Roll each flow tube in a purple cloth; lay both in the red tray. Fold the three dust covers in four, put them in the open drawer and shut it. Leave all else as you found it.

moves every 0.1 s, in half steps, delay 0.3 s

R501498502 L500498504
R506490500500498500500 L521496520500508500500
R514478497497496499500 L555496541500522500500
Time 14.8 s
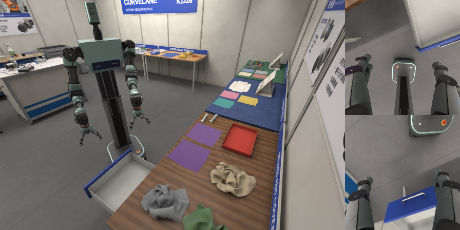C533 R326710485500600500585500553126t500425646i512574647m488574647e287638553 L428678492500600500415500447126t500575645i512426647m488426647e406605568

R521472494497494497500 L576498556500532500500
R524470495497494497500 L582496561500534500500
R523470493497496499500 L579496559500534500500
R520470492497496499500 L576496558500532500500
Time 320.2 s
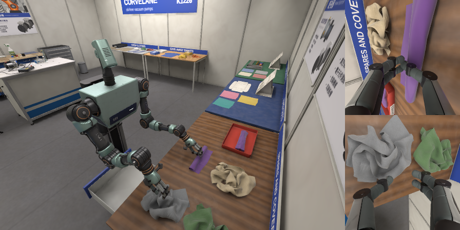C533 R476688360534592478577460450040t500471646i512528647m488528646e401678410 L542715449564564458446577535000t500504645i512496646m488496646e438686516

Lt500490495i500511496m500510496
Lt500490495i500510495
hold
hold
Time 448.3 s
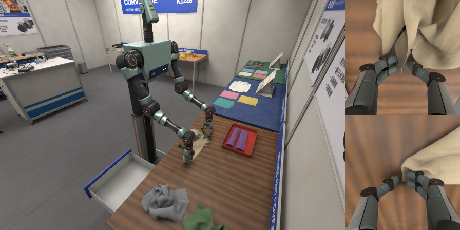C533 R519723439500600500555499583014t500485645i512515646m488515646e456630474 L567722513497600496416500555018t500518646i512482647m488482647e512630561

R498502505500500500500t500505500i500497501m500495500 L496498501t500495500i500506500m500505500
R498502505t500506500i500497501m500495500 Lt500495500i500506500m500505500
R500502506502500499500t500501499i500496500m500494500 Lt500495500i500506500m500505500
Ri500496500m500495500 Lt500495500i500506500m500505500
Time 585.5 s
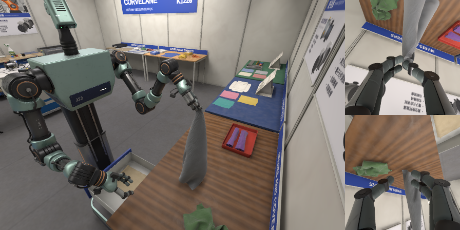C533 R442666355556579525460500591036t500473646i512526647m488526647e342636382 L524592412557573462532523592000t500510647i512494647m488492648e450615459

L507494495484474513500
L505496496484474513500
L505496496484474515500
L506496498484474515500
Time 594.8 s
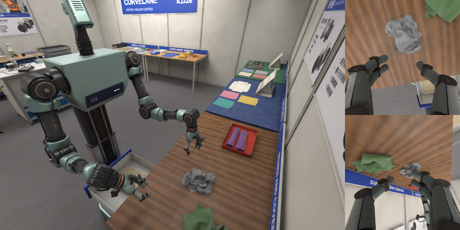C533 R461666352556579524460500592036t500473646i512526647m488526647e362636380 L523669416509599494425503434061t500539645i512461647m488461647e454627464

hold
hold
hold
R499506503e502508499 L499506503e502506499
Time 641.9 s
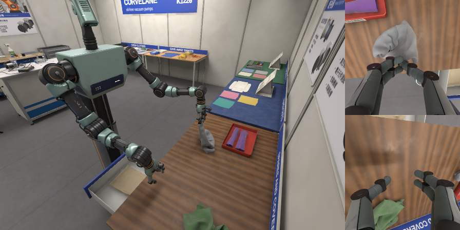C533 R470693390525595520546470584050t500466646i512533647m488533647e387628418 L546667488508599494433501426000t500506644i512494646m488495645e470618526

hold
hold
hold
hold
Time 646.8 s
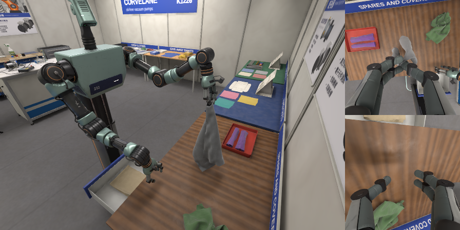C533 R468693391525595520546470584050t500466646i512533647m488533647e385628419 L543596431520597487433503425000t500506644i512494646m488495645e477580481

L472488462
L472488462
L474488465
L481492479
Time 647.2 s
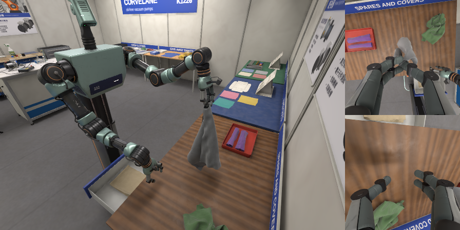C533 R468693391525595520546470584050t500466646i512533647m488533647e385628419 L538594422520597487434504425000t500506644i512494646m488495645e474577476

hold
hold
hold
hold
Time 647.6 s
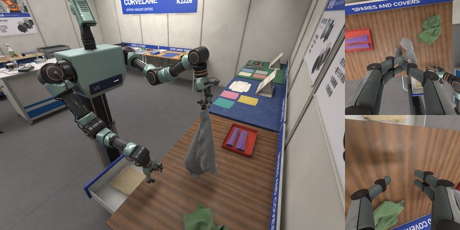C533 R468693391525595520546470584050t500466646i512533647m488533647e385628419 L534593416520597487434504425000t500506644i512494646m488495645e471573472

hold
L498498505
hold
hold
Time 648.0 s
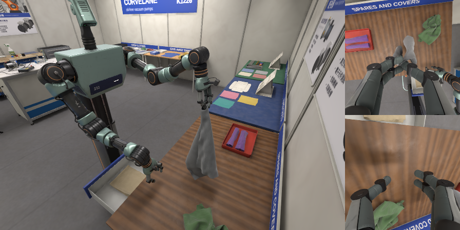C533 R468693391525595520546470584050t500466646i512533647m488533647e385628419 L534593416520597487434503425000t500506644i512494646m488495645e471573472

hold
hold
hold
hold
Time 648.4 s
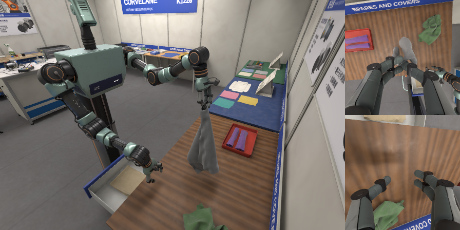C533 R468693391525595520546470584050t500466646i512533647m488533647e385628419 L534593416520597487433503425000t500506644i512494646m488495645e471574472

hold
hold
hold
R501486504496492489500t500495500i500505500m500505500
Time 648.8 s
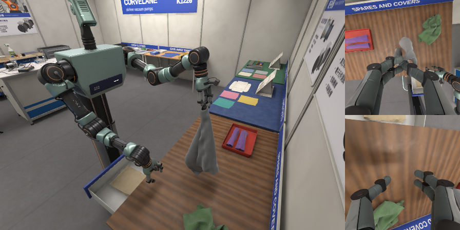C533 R468693391525595520546470584050t500466646i512533647m488533647e385628419 L534593416520597487433503425000t500506644i512494646m488495645e471574472

R504476505491486476500
R505472507487484473500
R505472507487484473500t500498500
R507472506489484472500
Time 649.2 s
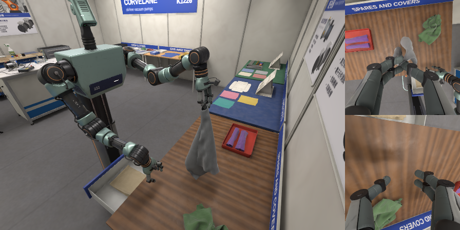C533 R469691391529594519541469586054t500464646i512535647m488535647e384629420 L534593416520597487433503425000t500506644i512494646m488495645e471574472

R506472504489484472500
R508472505489484472500
R507474506489482472500
R507474506487482473500
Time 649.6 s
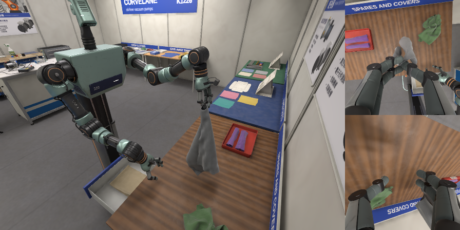C533 R471685392546587516524471593059t500461646i512538647m488537647e377632425 L534593416520597487433503425000t500506644i512494646m488495645e471574472

R506474504488484475500
R506474504490484474500
R506474504489484472500
R507474506489484472500
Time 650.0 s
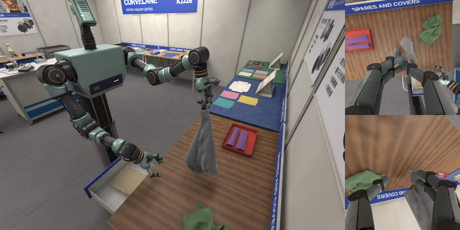C533 R473680393561578515505476597059t500461646i512538647m488537647e371634427 L534593416520597487433503425000t500506644i512494646m488495645e471573472

R507474506489484472500
R508474503489484472500
R508474503490484474500
R507474506490484474500
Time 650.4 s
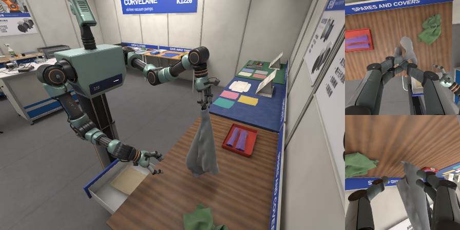C533 R475674394574565518489485598059t500461646i512538647m488537647e366635428 L534593416520597487433503425000t500506644i512494646m488495645e471573472

R506476504490484474500
R503484503493490483500
hold
hold
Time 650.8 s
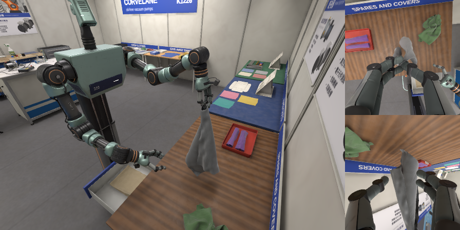C533 R478668394583551523475497597059t500461646i512538647m488537647e363636426 L534593416520597487433503425000t500506644i512494646m488495645e471573472

L497498503
hold
hold
R499498503
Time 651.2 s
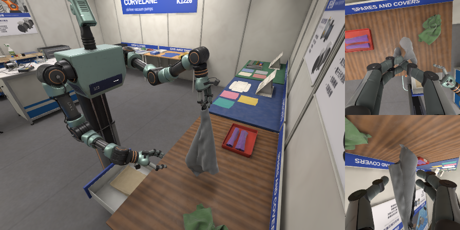C533 R478667394585547524472500596059t500461646i512538647m488537647e362636425 L534593416520597487433503425000t500506644i512494646m488495645e471573472

R500498504
hold
hold
hold
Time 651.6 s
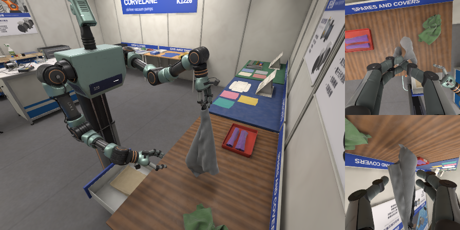C533 R478667395585547524472500596059t500461646i512538647m488537647e362636425 L534593416520597487433503425000t500506644i512494646m488495645e471574472

R476502492498506511500 L509500522
R454506481496514523500 L520502541499500498500
R446506478496518527500 L526504550
R448506477496518527500 L524504551
R450506477496516527500 L525504548499500498500
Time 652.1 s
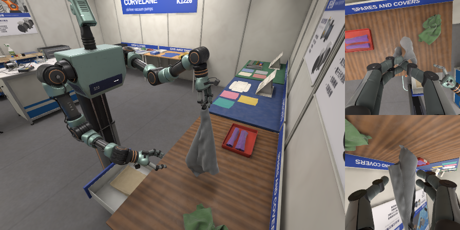C533 R476667394584550523474499597059t500461646i512538647m488537647e361636425 L535593418520597487433503425000t500506644i512494646m488495645e471574473

R450508477496516527500 L526506546
R450508477496516527500 L524506544
R453508478495516526500 L524504546
R471504486497510514500 L524504546499500498500
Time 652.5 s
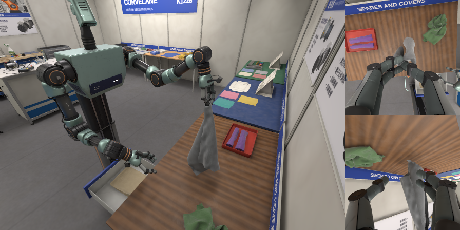C533 R465670388574567511487498599059t500461646i512538647m488537647e355637426 L541594428521597486434504425000t500506644i512494646m488495645e475579479

L525504548
R496498501 L525504548
R499498503 L524502546499500498500
L524504546
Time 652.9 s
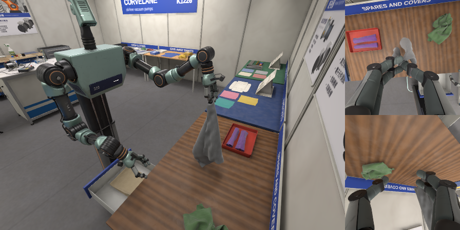C533 R456672383562578501498500600059t500461646i512538647m488537647e353637427 L547596438522597486434504425000t500506644i512494646m488495645e479581485

L524504546
L524504546
L520506541497500499500
L505516519
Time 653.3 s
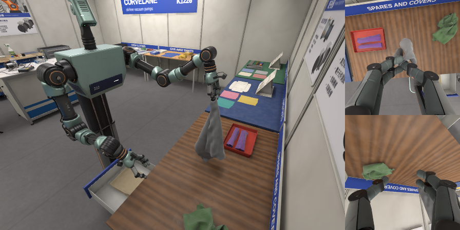C533 R455672383562578501498500600059t500461646i512538647m488537647e353637427 L553597448523596485434504425000t500506644i512494646m488495645e482583492

L488528496
L479532485
L478532481
L472528477
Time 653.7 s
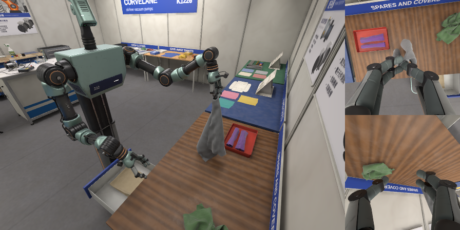C533 R456672383562578501498500600059t500461646i512538647m488537647e353637427 L558600455523596484433504425000t500506644i512494646m488495645e485585497

L466522474
L466518474503500501500
L466520473
L465520471501500502500
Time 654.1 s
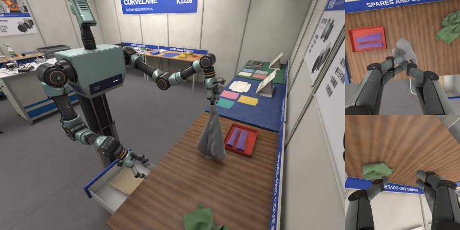C533 R455672383562578501498500600059t500461646i512538647m488537647e353637427 L553607451523596484433504425000t500506644i512494646m488495645e481591496

L465520471
L466518473501500502500
L466518474
L466520474
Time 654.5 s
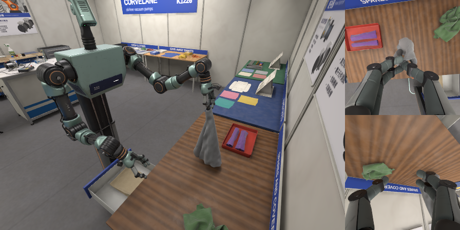C533 R455672383562578501498500600059t500461646i512538647m488537647e353637427 L546612445522596485433504425000t500506644i512494646m488495645e476596491

L468518472501500502500
L468518472
L466518473
L466518474500500500500
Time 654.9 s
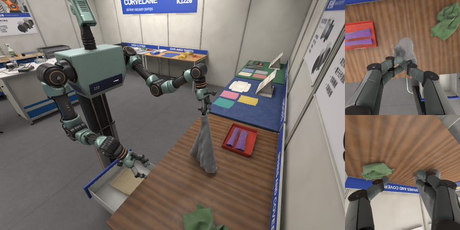C533 R455672383562578501498500600059t500461646i512538647m488537647e353637427 L539617439521597486433504425000t500506644i512494646m488495645e470599487

L466520474
L466518473501500502500
L466518473
L468520474
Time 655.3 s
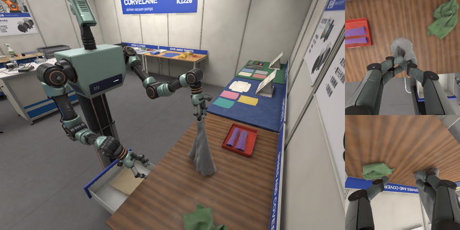C533 R455672383562578501498500600059t500461646i512538647m488537647e353637427 L532622432520597487433504425000t500506644i512494646m488495645e464602483

L469520476501500502500
L475520486
L485524499501500502500
L491524504501500502500
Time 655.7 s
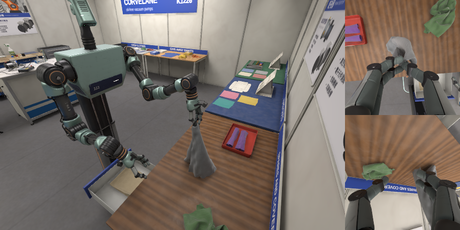C533 R455672383562578501498500600059t500461646i512538647m488537647e353637427 L526626426519597487433503425000t500506644i512494646m488495645e458603479

L493522505
L495512504
L497502503
hold
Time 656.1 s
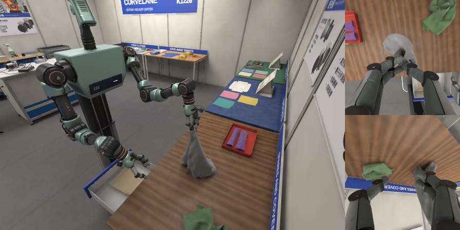C533 R455672383562578501498500600059t500461646i512538647m488537647e353637427 L522632424518598488433503425000t500506644i512494646m488495645e455605478

hold
hold
hold
hold
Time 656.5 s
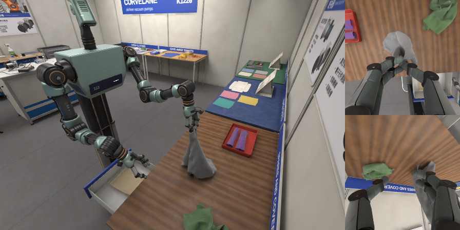C533 R455672383562578501498500600059t500461646i512538647m488537647e353637426 L521634424518598488433503425000t500506644i512494646m488495645e454606479

hold
hold
hold
hold
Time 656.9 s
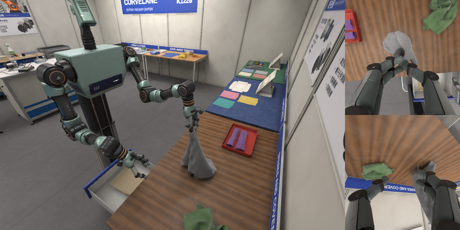C533 R455672383562578501498500600059t500461646i512538647m488537647e353637426 L521634424518598488433503425000t500506644i512494646m488495645e454606479

hold
hold
hold
hold
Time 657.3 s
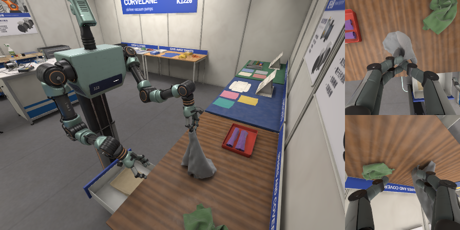C533 R455672383562578501498500600059t500461646i512538647m488537647e353637427 L521634424518598488433503425000t500506644i512494646m488495645e454606479

hold
hold
hold
hold
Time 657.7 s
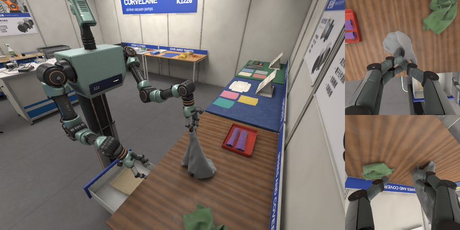C533 R455672383562578501498500600059t500461646i512538647m488537647e353637427 L522634424518598488433503425000t500506644i512494646m488495645e454606479

L503516518503500501500
L507534536503500503500
L509540544501500504500
L509538544501500504500
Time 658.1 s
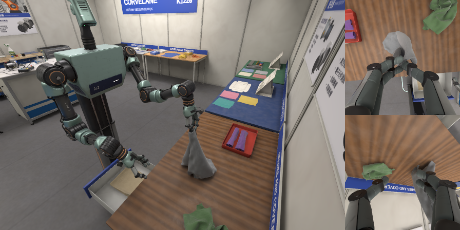C533 R455672383562578501498500600059t500461646i512538647m488537647e353637427 L522634424518598488433503426000t500506644i512494646m488495645e454606479

L508538542
L509538539501500502500
L507540540501500504500
L507538540503500503500
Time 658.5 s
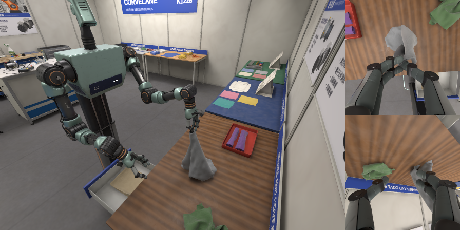C533 R455672383562578501498500600059t500461646i512538647m488537647e353637426 L524643433515598490433503426000t500506644i512494646m488495645e455611485

L509538539503500503500
L509538539501500504500
L508540542501500504500
L508538542503500503500
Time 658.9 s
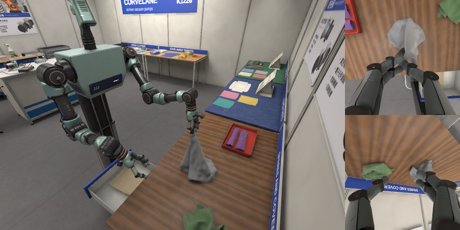C533 R455672383562578501498500600059t500461646i512538647m488537647e353637426 L526652442513599492433502426000t500506644i512494646m488495645e456615491

L509538539
L508540542501500504500
L508538542501500504500
L510538543503500501500
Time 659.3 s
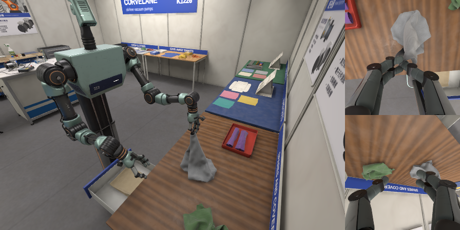C533 R455672383562578501498500600059t500461646i512538647m488537647e353637426 L528661450510599494433502426000t500506644i512494646m488495645e458618498

L510540548503500503500
L510540548
L510540548501500502500
L507540546501500504500
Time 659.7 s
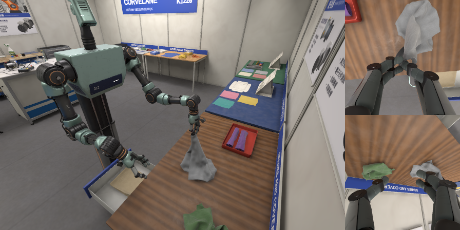C533 R455672383562578501498500600059t500461646i512538647m488537647e353637426 L531671460508600495433502426000t500506644i512494646m488495645e459620505

L509538544503500503500
L509538546503500503500
L509540546
L509538546501500502500
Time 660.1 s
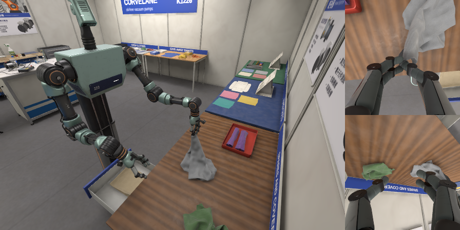C533 R455672383562578501498500600059t500461646i512538647m488537647e353637426 L533680470505600497433501426000t500506644i512494646m488495645e461621511

L509538546501500504500
L509538544503500503500
L509538546503500501500
L508536542501500502500
